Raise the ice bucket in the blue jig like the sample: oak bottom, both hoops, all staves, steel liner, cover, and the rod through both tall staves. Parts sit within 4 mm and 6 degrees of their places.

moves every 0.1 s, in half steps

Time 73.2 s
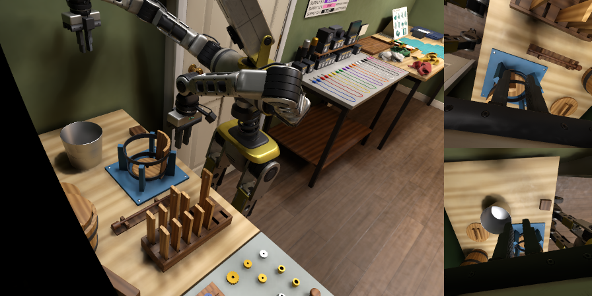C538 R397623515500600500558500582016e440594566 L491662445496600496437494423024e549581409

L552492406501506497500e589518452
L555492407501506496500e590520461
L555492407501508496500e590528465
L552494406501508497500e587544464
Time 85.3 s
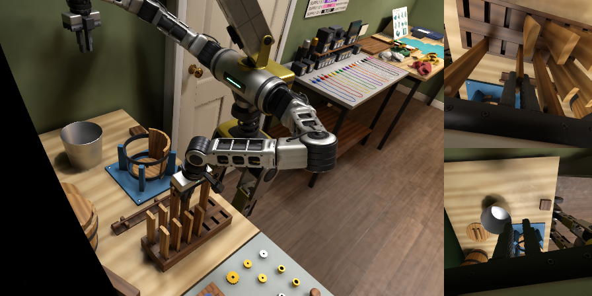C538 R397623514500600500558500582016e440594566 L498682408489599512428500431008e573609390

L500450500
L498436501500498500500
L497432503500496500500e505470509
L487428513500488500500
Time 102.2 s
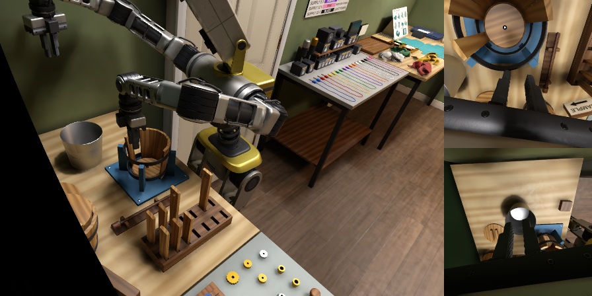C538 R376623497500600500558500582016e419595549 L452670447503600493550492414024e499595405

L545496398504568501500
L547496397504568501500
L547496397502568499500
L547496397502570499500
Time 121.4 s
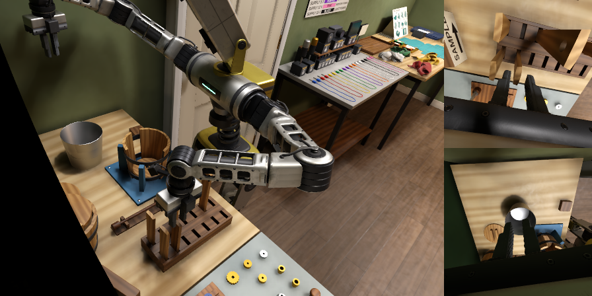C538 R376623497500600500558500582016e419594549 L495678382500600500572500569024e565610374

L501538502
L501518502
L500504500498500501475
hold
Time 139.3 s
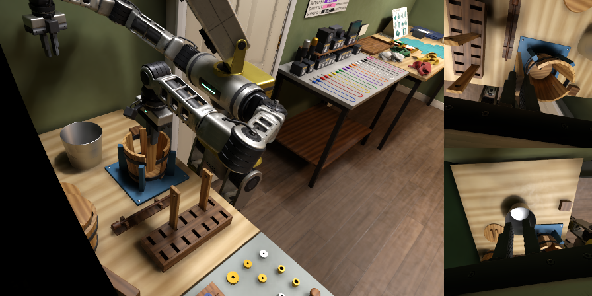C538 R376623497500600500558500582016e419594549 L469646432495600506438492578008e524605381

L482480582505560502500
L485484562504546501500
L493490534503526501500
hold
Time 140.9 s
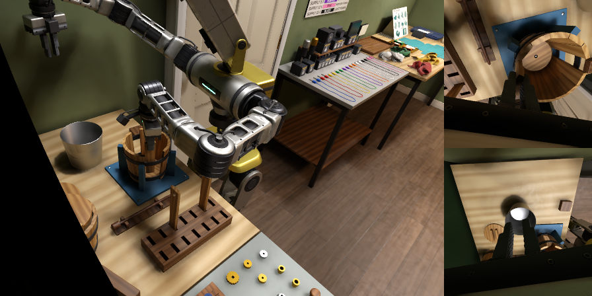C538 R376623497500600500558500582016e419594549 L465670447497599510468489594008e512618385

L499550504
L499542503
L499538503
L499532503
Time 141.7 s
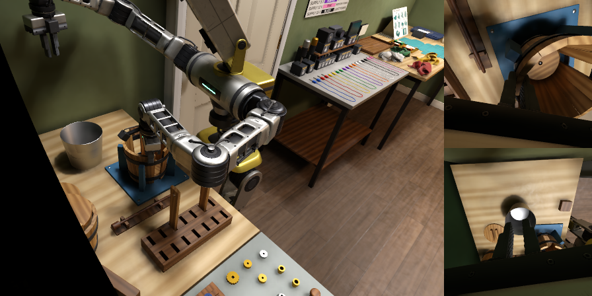C538 R376623497500600500558500582016e419594549 L464683448497599511468489594008e511625386

L500500500500500500513
hold
hold
hold
L500496500
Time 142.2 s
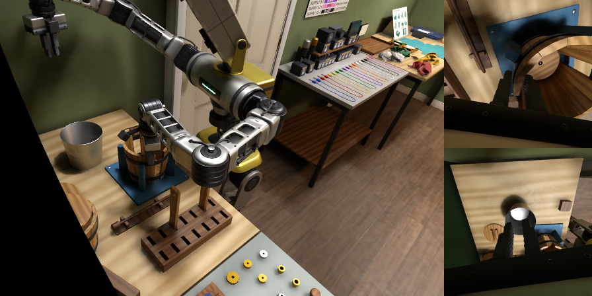C538 R376623497500600500558500582016e419594549 L464683448497599511468489594021e511625386

L501474497498498501500
L504450488498492501503
L517450464497462499500
L531462441497430497500
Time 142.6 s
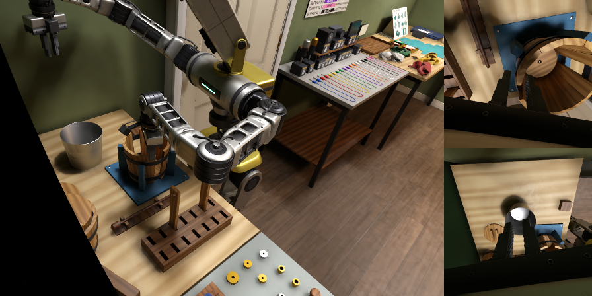C538 R376623497500600500558500582016e419594549 L465676446496599509463490592024e514620384

L538470426497412497500
L542472418497404497500e577474465
L544472417496400495500e580474468
L544472417498398494500e580478475
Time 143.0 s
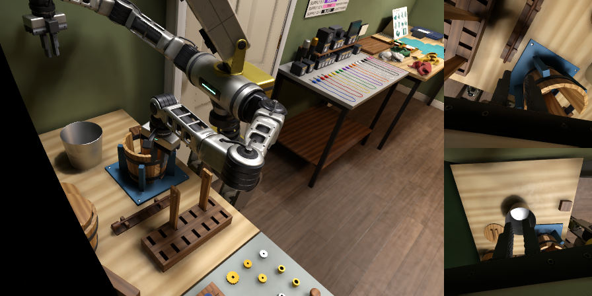C538 R376623497500600500558500582016e419594549 L475669428494600502409493541024e530615376

L544472417498400494500e580484479
L544472417498400494500e576484487
L543472422500402494500
L539474428502408493500
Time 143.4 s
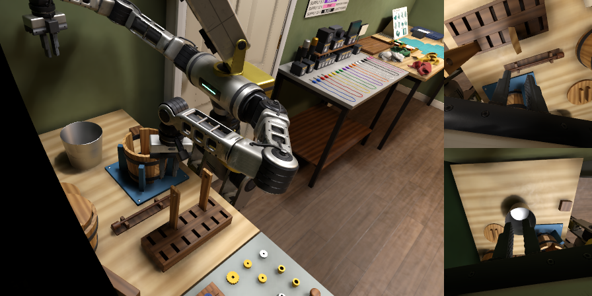C538 R376623497500600500558500582016e419595549 L485662411497600499405497469024e547612373

L534478440502424495500
L526482453501440497500
L514490474499466498500
L506498492
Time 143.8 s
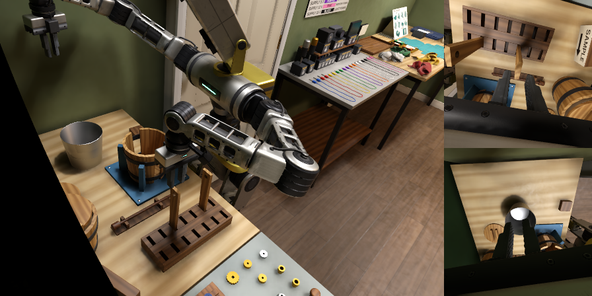C538 R376622497500600500558500582016e419594549 L491659401500600500428500431024e557612373

hold
hold
L500524500
L500548500
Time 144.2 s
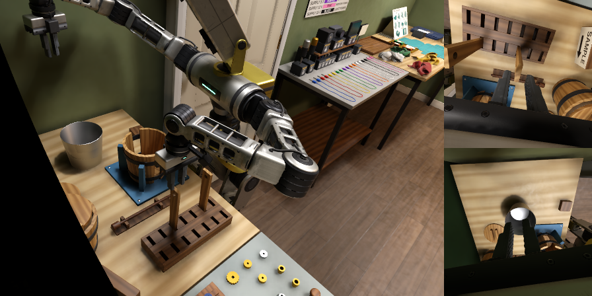C538 R376623497500600500558500582016e419594549 L491662401500600499428500431024e557613373

L500556500
L500548500
L500528500
L500510500500500500475
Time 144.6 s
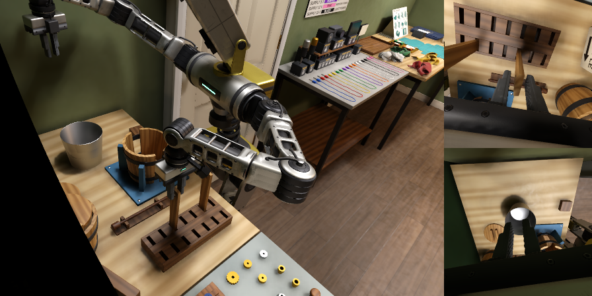C538 R376623497500600500558500582016e419594549 L491670401500600499428500431024e557617372

hold
hold
hold
L500494500
L500472500e501484502
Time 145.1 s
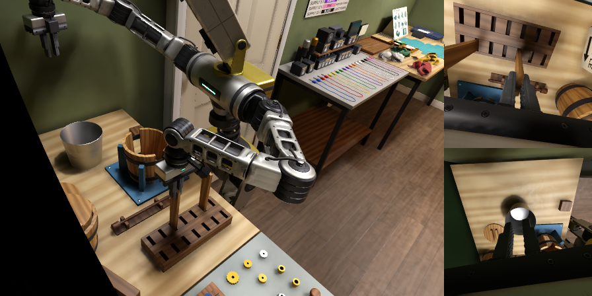C538 R376623497500600500558500582016e419594549 L491670401500600499428500431009e557617372

L498450501e501476502
L497436503500502500500e497472503
L492432509500510500500e489472504
L479438531500534500500e464470506
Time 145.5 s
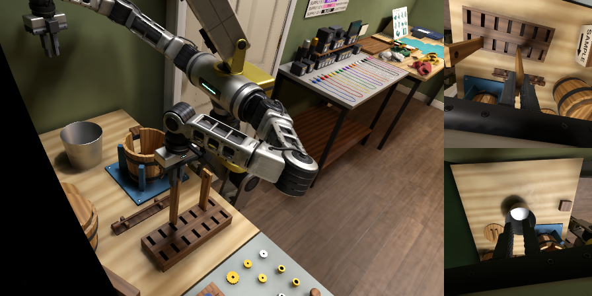C538 R376623497500600500558500582016e419594549 L490657401500600500426500433009e556611373

L466444556499560503500e444470509
L465446576499576503500e431466515
L470446586499580504500
L476446591500582506500
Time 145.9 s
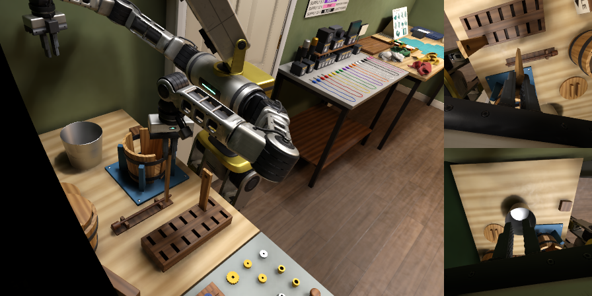C538 R375623497500600500558500582016e419594549 L483646416498600499402498478009e542604376

L479448592501582508500
L479448592503582508500
L479448592502580506500e435470537
L480450585504574505500e440472540
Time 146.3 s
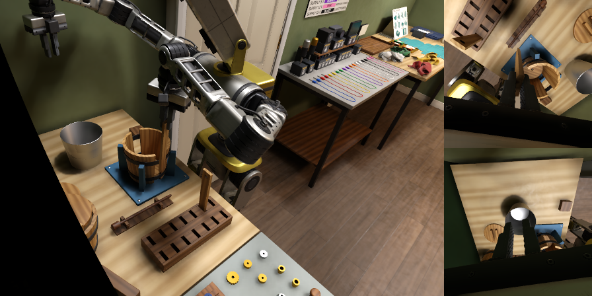C538 R376623497500600500558500582016e419594549 L478635434493600502405493532009e527598382

L482458578504566505500
L488482557503550503500
L491506537503534501500
L495510516503516501500
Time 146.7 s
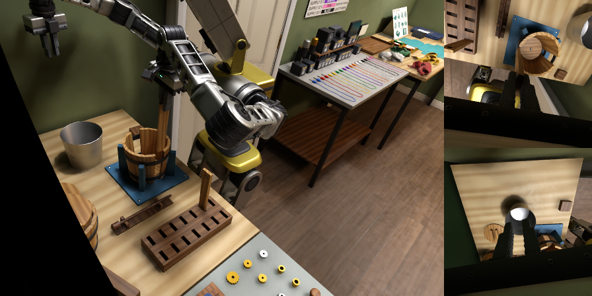C538 R376623497500600500558500582016e419594549 L475630449493600507429490570009e517597388

hold
hold
L500522500
L497544503
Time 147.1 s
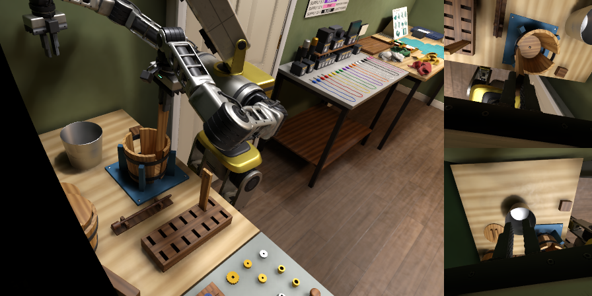C538 R376622497500600500558500582016e419594549 L474632450492599508431489571009e517598388

L497558503
L497564503
L495570504
L495572504e494530494
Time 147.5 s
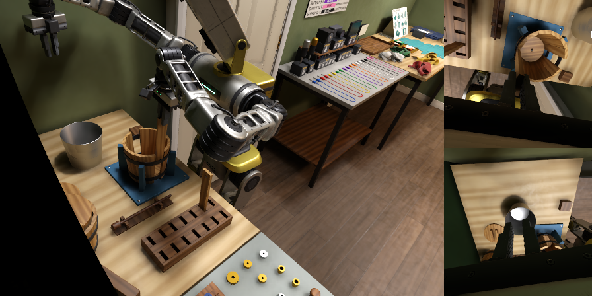C538 R376623497500600500558500582016e419594549 L473645450493599508431489571009e515605386

L496574506
L498570505
L497562503501500502500
L497550503
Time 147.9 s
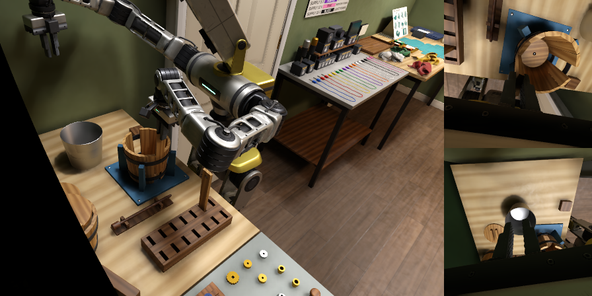C538 R376623497500600500558500582016e419594549 L473660451492599508431489571009e514612385

L498542501
L499538503
L500532500
L499522503
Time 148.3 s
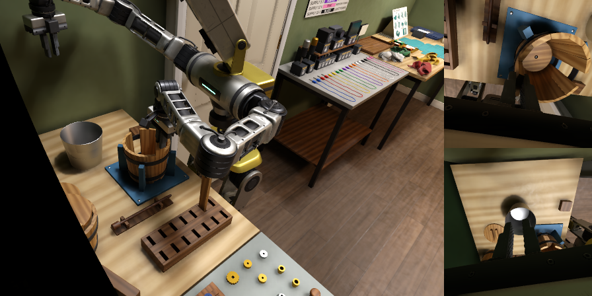C538 R376623497500600500558500582016e419594549 L472669452492599508431489571009e513616385

L500512500
L500504500
hold
hold
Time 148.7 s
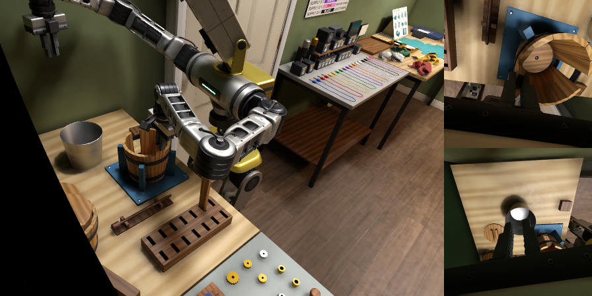C538 R376623497500600500558500582016e419594549 L472671452492599508431489571009e513617385

R531508481500502500509e508490510 L500500500500500500513
R565516463499502498500e510490518 L500496500
R586520454497502497500e506496517 L503472497
R591524450497504497500e503498509 L504450492500496500500
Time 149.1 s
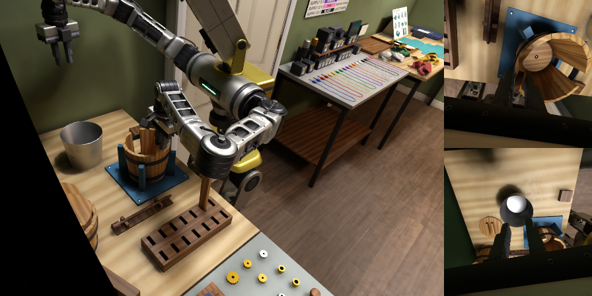C538 R387625491501600499559500581025e420593551 L472668451492599508431489571022e513616385

R594524447497504497500 L511442477499480498500
R595524444497504497500 L522448459497464499500
R595524444498504494500 L534468433497456499500
R596524446498504494500 L544490411499452496500e593496456
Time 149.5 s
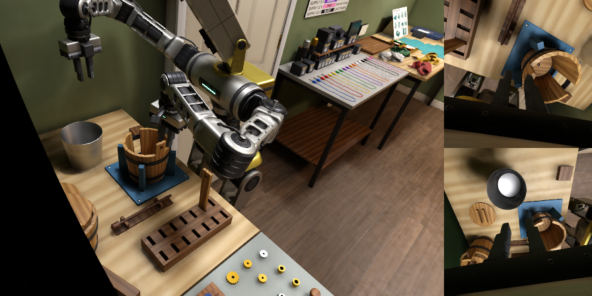C538 R410631479504600498562500579025e420592550 L478658440491600505414490550022e522611380

R595524444497504497500 L549500401499450496500e606502457
R595522444497504497500 L550500400499450496500e609506467
R594524447 L551500402499450496500
R594524447497502497500 L551498402499450496500
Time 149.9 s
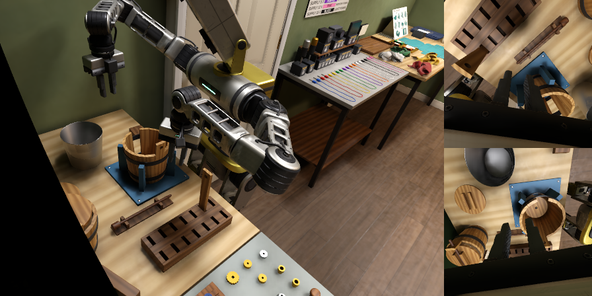C538 R430637468505600496563500577025e420589542 L489658419492600501401492515022e546612373

R594524447496504495500 L550498400498452494500
R594524447496504495500 L549500401498452494500
R594524447497504497500 L549500403499450496500
R593524445497504497500 L551500402501450496500
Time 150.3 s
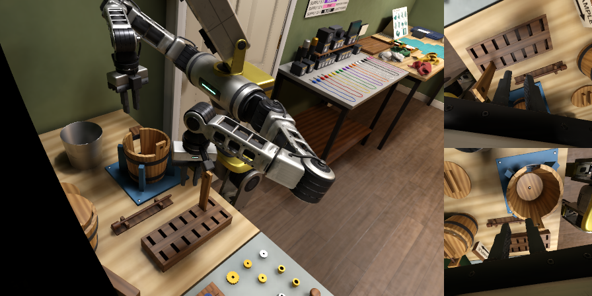C538 R451642457507600494566500575025e421586530 L501657398496600499403495478022e567617373

R593524445497502497500e521480425 L551498402501450496500
R593524445497502497500e528478423 L549500403501452496500
R594522447497504497500e532482421 L548500405501452496500
R594522447496504495500e537488422 L545500410501454496500
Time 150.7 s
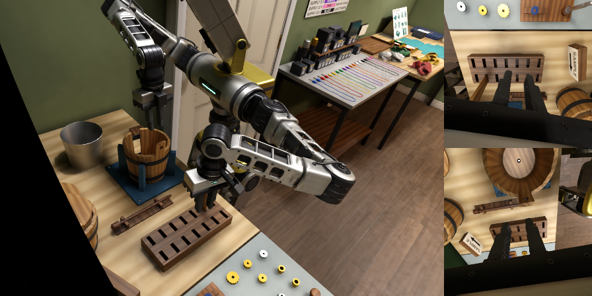C538 R471647445509599492568500574025e428582512 L512657378499600500417499445022e581620377

R591524446496504495500 L539498423499460498500
R591524446497504497500 L530498439499470498500
R593522445497504497500 L518500466499484498500
R593522445 L507500489500494500500
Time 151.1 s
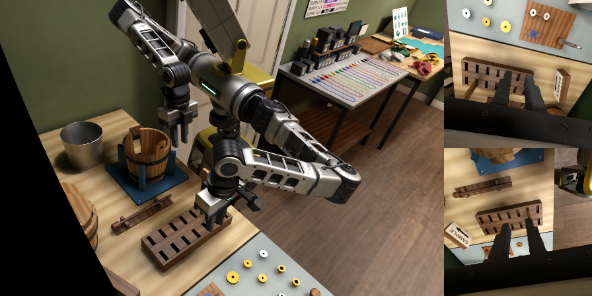C538 R492652434511599490570499572025e438581495 L518657367500600500428500430022e586621379

R592522447495502498500
R588522449495504498500
R579520454 L498500501
R567518460497502497500
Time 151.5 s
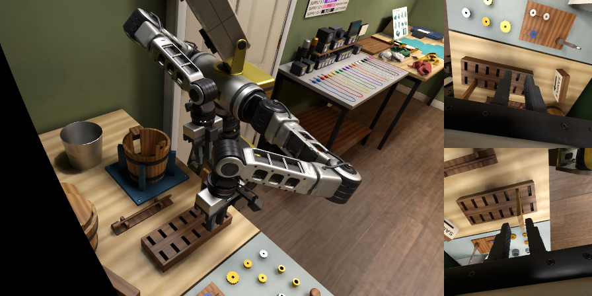C538 R510657424512599488571500570025e453583481 L518657367500600500429500430022e586621379

R538510476e533504478
hold
hold
hold
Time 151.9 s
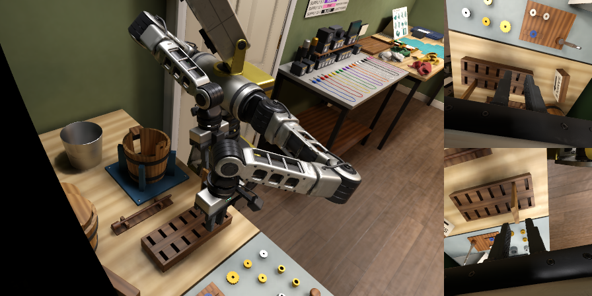C538 R513658422513598487572500570025e457584478 L518657367500600500429500430022e586621379

R497516499
R497534497501500502500
R497542499
R497538499
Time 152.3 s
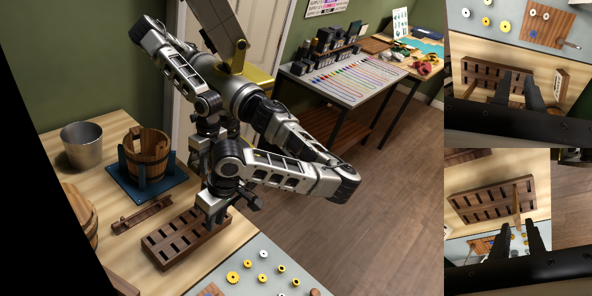C538 R513664422512598488572500570025e457586476 L518657367500600500428500430022e586621379

R498536501
R500530500
R500518500
R500506500500500500475
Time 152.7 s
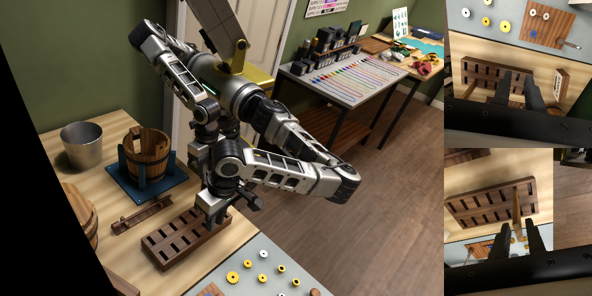C538 R513670422512598488572500570024e457588475 L518657367500600500428500430022e586621379

hold
hold
hold
R500494500
R500472500
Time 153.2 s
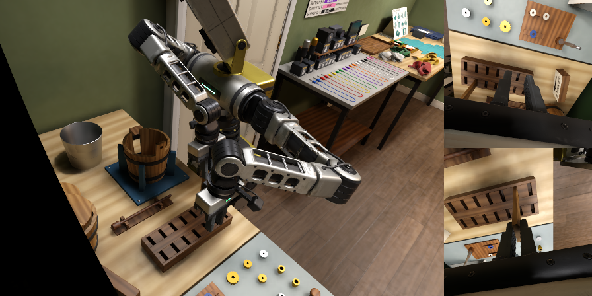C538 R513669422512598488571500570009e457588475 L518657367500600500428500430022e586621379

R500446500
R498432501
R497426503
R491418510
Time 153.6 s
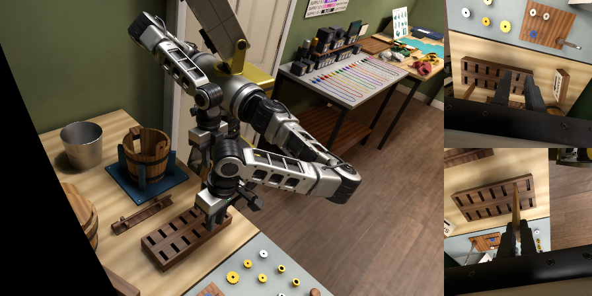C538 R512656422512598487572500570009e456584478 L518657367500600500429500430022e586621379

R483410518
R479400524
R477396525e488462546
R469400532500494500500
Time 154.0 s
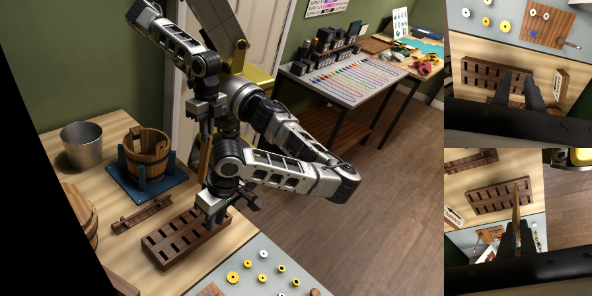C538 R508635427512598487572500570009e453576487 L518657367500600500428500430022e586621379

R460408539500484500500
R445424550499472503500
R432442561499460503500
R425468570499450503500
